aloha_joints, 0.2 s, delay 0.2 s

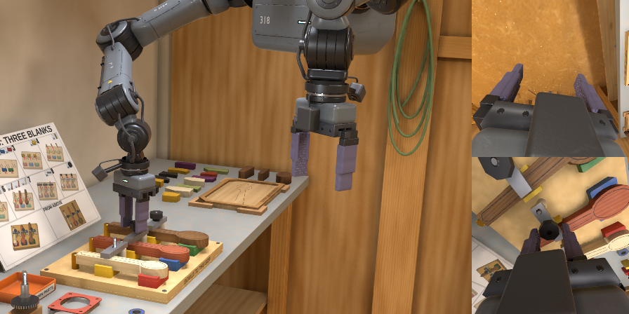R joints 56 38 -96 98 -64 -30 -48, 362 -181 958, 0 0 -100, -21 98 0, 42. L joints -35 111 16 133 -63 -1 142, 317 378 1194, 0 0 -100, 0 -100 0, 94. Torso joints 757. Base. Camera 1069 1159 1456, -58 -78 -22, -81 59 4
[-0.611, 1.937, 0.279, 2.318, -1.104, -0.016, 2.476, 1.00, 0.969, 0.666, -1.682, 1.712, -1.125, -0.527, -0.836, 0.44, 0.757, 0.000, 0.000, 0.000]

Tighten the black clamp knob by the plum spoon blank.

[-0.611, 1.938, 0.279, 2.317, -1.104, -0.017, 2.476, 1.00, 0.985, 0.680, -1.716, 1.745, -1.110, -0.530, -0.999, 0.44, 0.757, 0.000, 0.000, 0.000]
